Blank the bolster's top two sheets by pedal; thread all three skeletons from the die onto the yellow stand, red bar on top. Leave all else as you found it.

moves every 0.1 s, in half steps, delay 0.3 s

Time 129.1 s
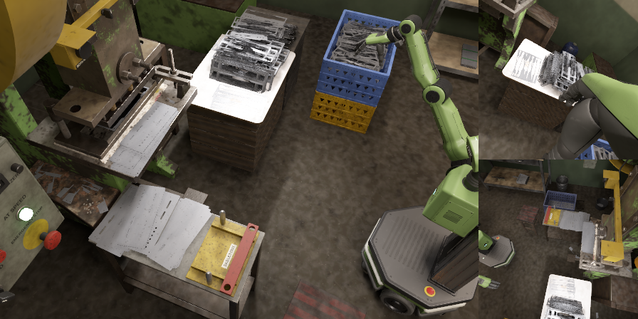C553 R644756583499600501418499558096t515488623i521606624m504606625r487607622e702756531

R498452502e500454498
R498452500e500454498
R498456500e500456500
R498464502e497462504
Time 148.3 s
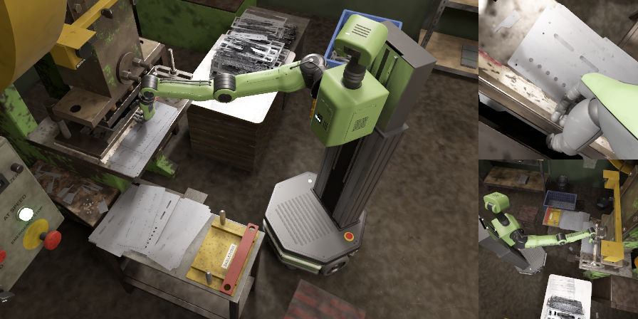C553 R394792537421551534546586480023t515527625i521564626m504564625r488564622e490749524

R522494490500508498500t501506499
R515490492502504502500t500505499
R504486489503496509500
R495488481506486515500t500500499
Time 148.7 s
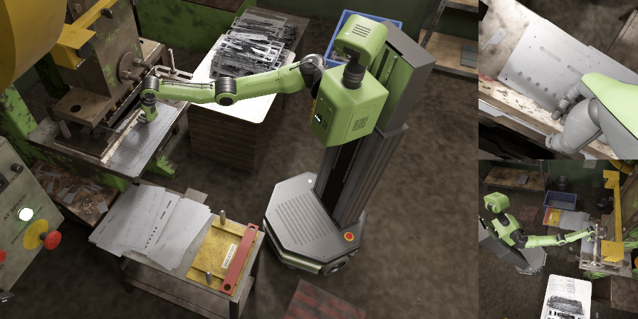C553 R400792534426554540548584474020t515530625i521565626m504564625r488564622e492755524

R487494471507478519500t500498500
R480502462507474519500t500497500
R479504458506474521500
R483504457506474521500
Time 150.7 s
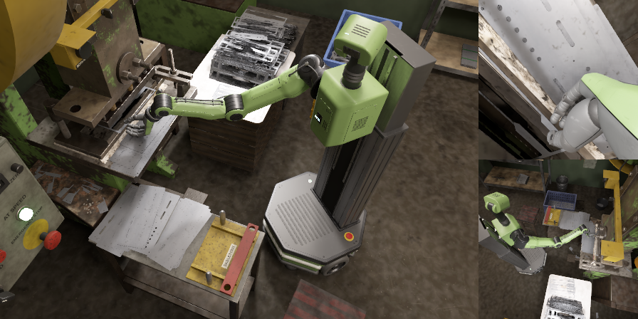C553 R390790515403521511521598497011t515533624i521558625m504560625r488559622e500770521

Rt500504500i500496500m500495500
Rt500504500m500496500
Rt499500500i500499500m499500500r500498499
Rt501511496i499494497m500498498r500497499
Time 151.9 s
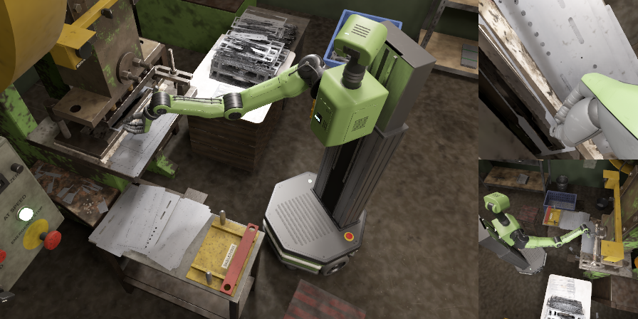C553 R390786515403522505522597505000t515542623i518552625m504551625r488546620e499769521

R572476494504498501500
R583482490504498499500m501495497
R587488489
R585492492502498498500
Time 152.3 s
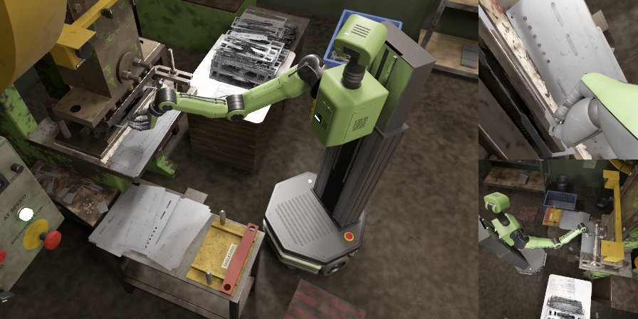C553 R397781514403523502523597512000t516542623i519553625m503550624r488545620e502774523

R578496495t500525488i500479490m501496498
R563498497
R547498496500500498500
R525498498
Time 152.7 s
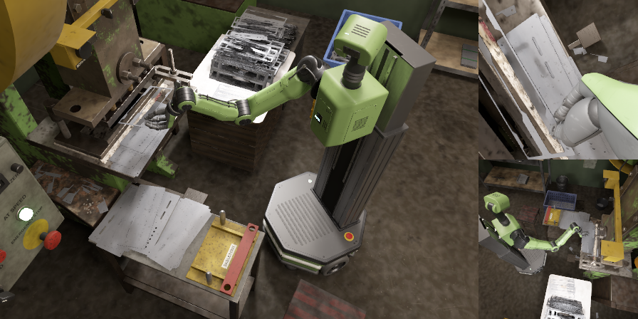C553 R416778511403524501523596514000t517542623i519553626m504550624r488544620e510784527

hold
hold
hold
hold
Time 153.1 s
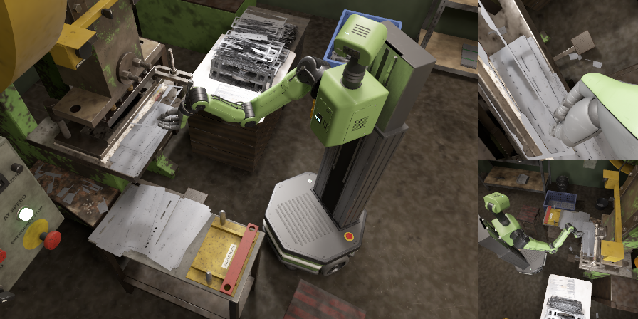C553 R426777510403524501524596515000t517542623i521553626m505550624r488545620e514788528

R500500500
B499500502
B498500508
Rt499524488r500499500 B497500517
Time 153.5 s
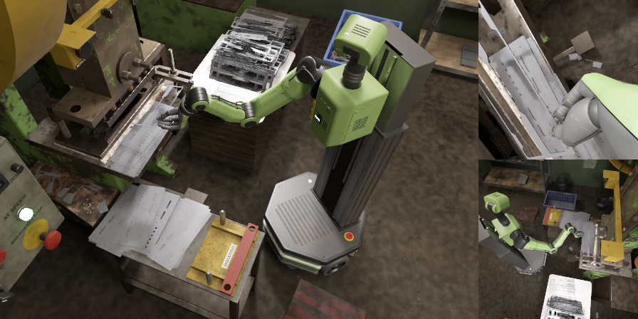C553 R426777510403525501524596515000t517542623i521553626m505550624r488545620e514788528

B496500526
R500498498502498500500 B495500534
B494500541
B492500548
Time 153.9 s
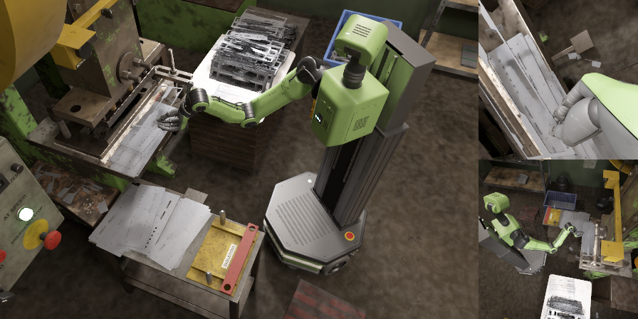C553 R426777506403525498524596515000t517542623i521553626m505550624r488544620e514788525

R500500500 B491500554
B490499562
R500500498 B489499568
Rt498524488m500496498r500499500 B488499573
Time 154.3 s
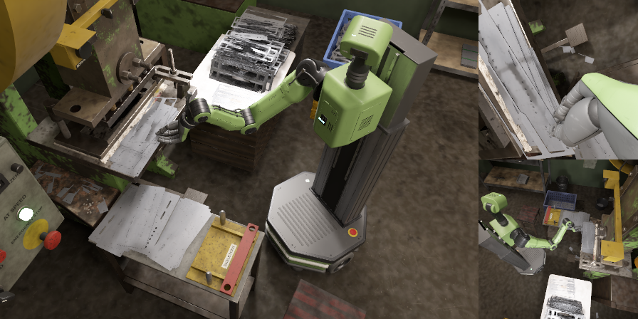C553 R428777485404525486522596519000t517542623i521553626m505550624r488544620e513788514

B487499577
B487499582
B486499586
R500498498500500500500 B486499588
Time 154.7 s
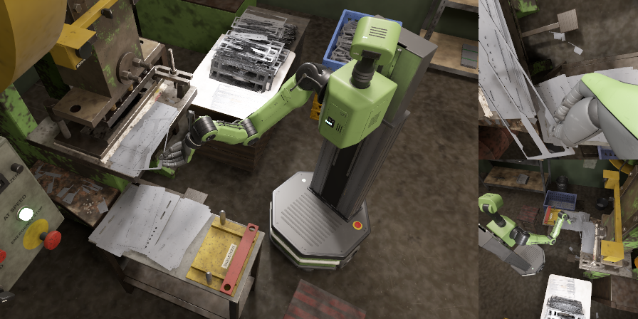C553 R435778457408525470518596522000t516542623i521553626m505550624r488544620e514788502

B485499590
B485499591
B485499591
Rt497524488i498478489r501499499 B486499590
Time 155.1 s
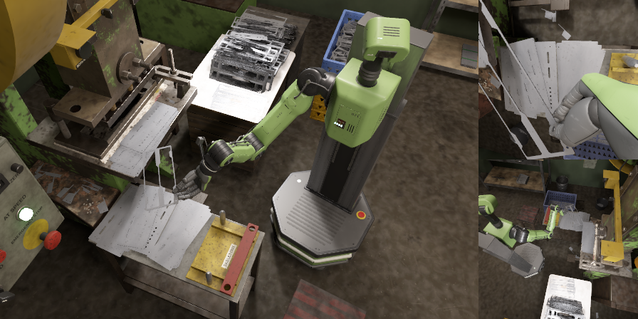C553 R453777421418525449513596526000t516542623i521553626m504550624r488544620e518788482

B486499589
B486499586
R500500502 B486499583
Ri497480490m500496498 B487499580
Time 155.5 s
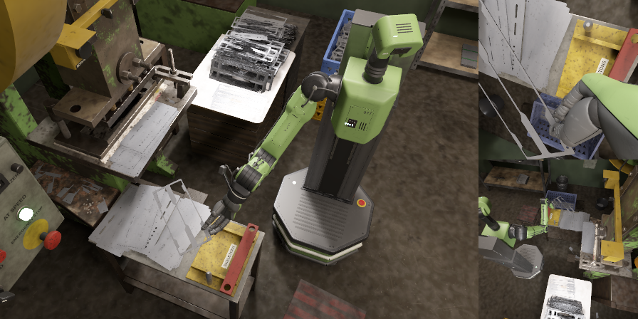C553 R480777388433525430506596528000t516542623i521553626m504550624r488544620e529788464

B488499576
B488499570
B489499563
Rt497523489i498479489 B490499558
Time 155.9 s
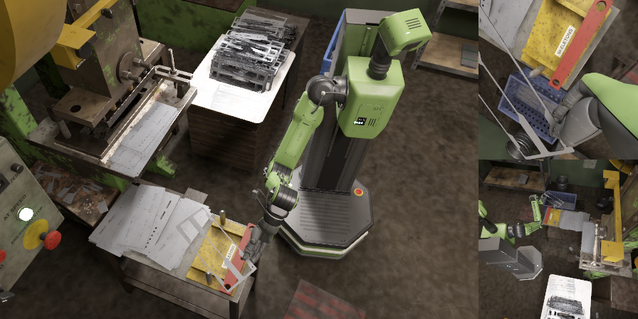C553 R517777362454525415499596528000t516542623i522553626m504551625r489544620e545788446

B492499551
R498500502 B493499543
B494499535
B495499527
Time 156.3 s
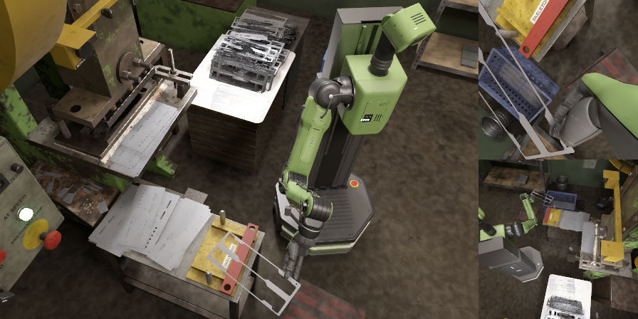C553 R546777350470525408493596528000t516542623i521552625m504551625r489544620e558788438

B496500520
B497500512
R498500502500500500500
hold
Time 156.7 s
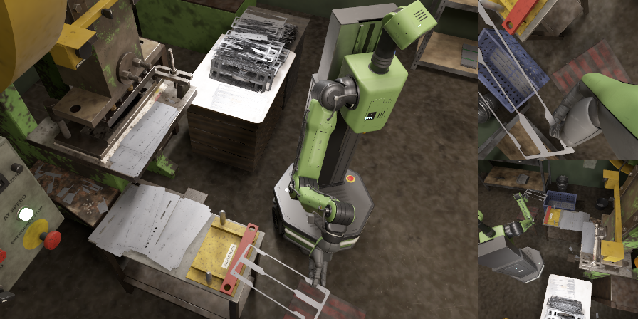C553 R561777346478525406491596527000t516542623i521552625m504551625r489544620e563788436

R498500500
hold
hold
hold
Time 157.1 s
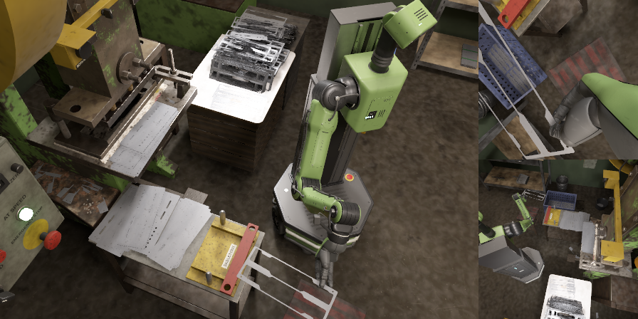C553 R564777346480525405490596527000t516542623i521552625m504551625r489544620e565788435

R500500500
hold
hold
hold
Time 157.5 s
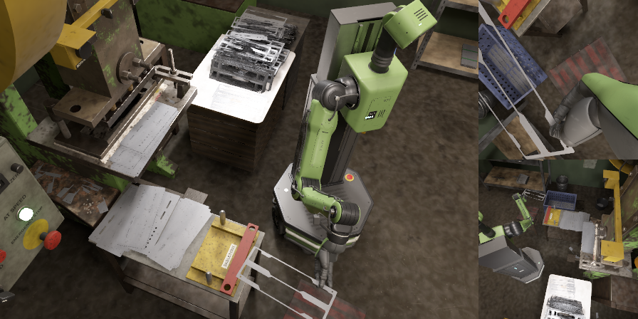C553 R564777346480525405490596527000t516542623i521552625m504551625r489544620e564788435

hold
R500498500
hold
hold
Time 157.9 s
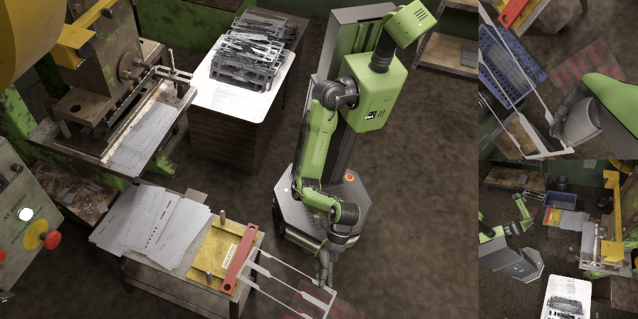C553 R564778346480525405490596527000t516542623i521552625m504551625r489544620e564788435

R480512499502510498500
R458524497505522495500
R442530496507528495500
R435532499507532493500
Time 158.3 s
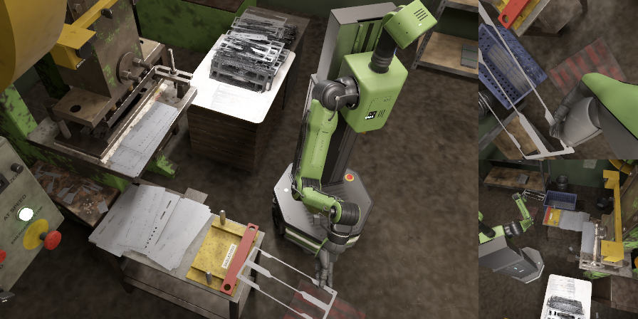C553 R564777345480525405490596527000t516542623i521552625m504551625r489544620e565788435

R433534503507536493500
R430532506505536495500
R428530508505536495500
R429530512505536495500
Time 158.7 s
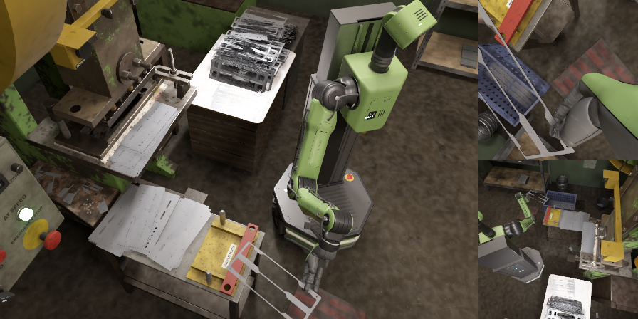C553 R552784345463530412500595532000t516542623i521552625m504551625r489544620e560786435

R431528515505538497500
R430526518503538496500t496523489i498479489m500497499r500498499
R430524520502538498500
R429522522502536498500
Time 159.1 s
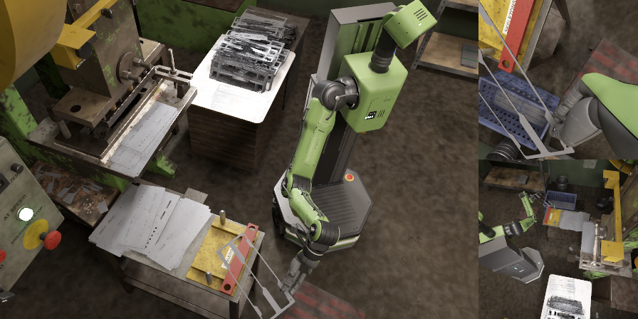C553 R536791347443535426514593534000t516542623i521552625m504551625r489544620e554783434

R433520525502536498500
R434520529500538500500
R433518533500538500500
R435516534502536500500
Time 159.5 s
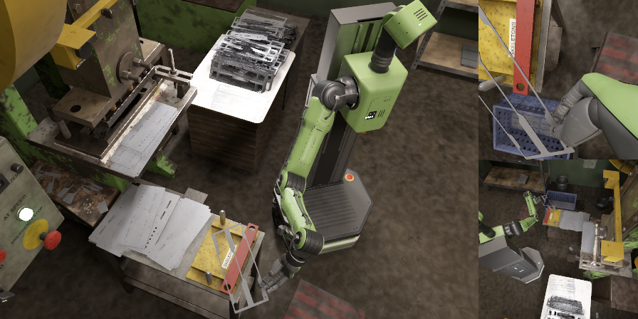C553 R520797352425538445525592530000t515541623i522552625m504551625r488544620e549780434

R437514536500536502500
R439514538500536502500
R441512539500536502500
R449508536500532502500
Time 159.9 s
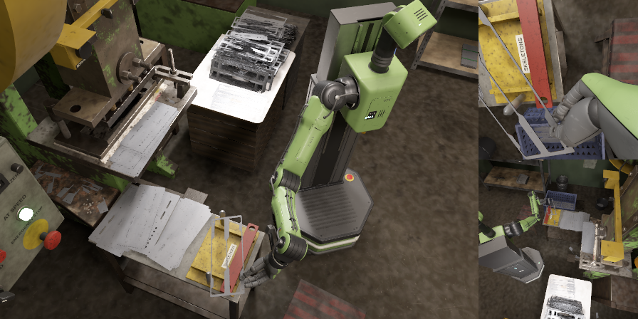C553 R506801359413539468533592522000t515541623i522552625m504551625r488544620e543777434

R456506533499528504500
R465506528497524504500
R479502519500514502500
hold
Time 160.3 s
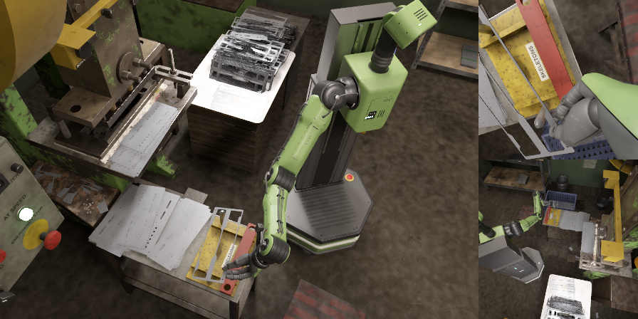C553 R493804368408537492536592512000t515541623i522552625m504551625r488544620e539773435

hold
R502500500500500500500
hold
hold
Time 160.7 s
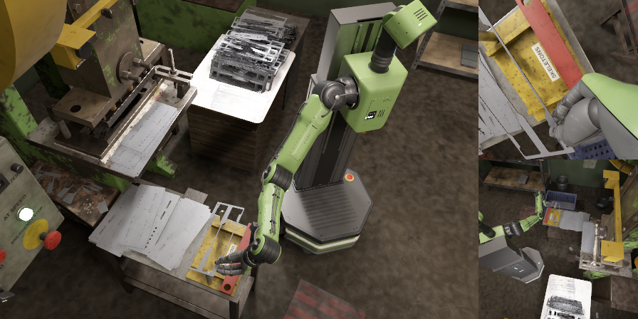C553 R488804373407536502536593508000t515541623i522552625m504551625r488544620e537772435

hold
hold
hold
hold
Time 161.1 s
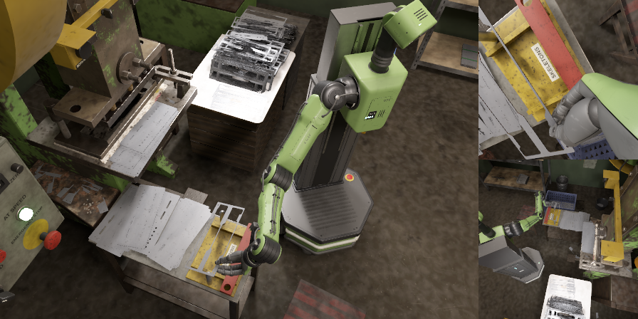C553 R488804372407536502536593507000t515541623i522552625m504551625r488544620e537772435

hold
Rr501497498
hold
hold
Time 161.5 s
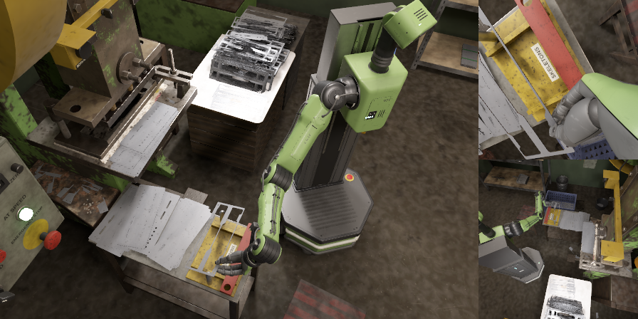C553 R488805372407536502536593507000t515541623i522552625m504551625r488544620e537772435

hold
R498508502500502502500
R495518503498502502500
R496526501498500502500
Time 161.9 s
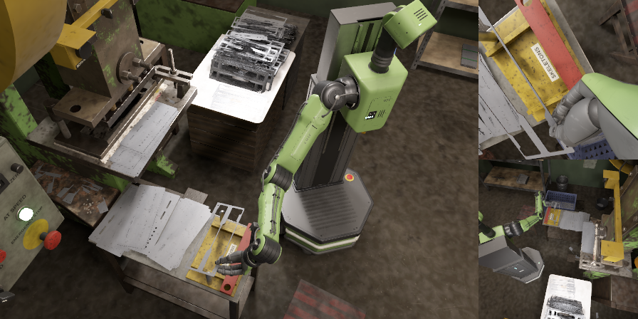C553 R488805372407536502536593507000t515541623i522552625m504551625r488544620e537772435

R498528502
R500530500
R500530500500500498500
R500530500
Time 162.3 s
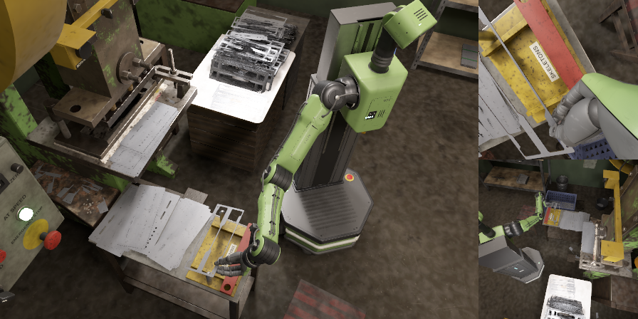C553 R487809373406535502535593506000t515541623i522552625m504551625r488544620e537773436

R500530500498500500500
R500532500498500498500
R500530500
R502518500
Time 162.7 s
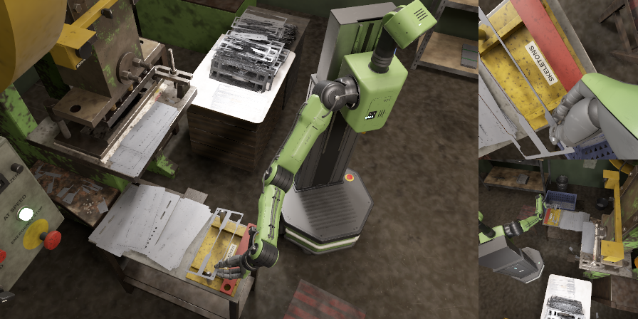C553 R487815373407536502536593506000t515541623i522552625m504551625r488544620e538774436

hold
hold
hold
hold
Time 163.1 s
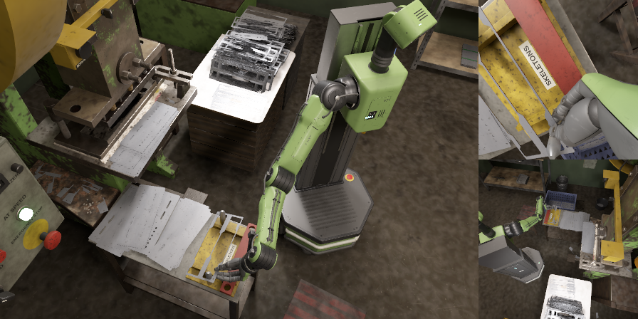C553 R487821373407537502537593505000t515541623i522552625m504551625r488544620e539775436

hold
hold
R502498500t498521490i497480490
R508494501t498511496i499490496m500499499r500499499
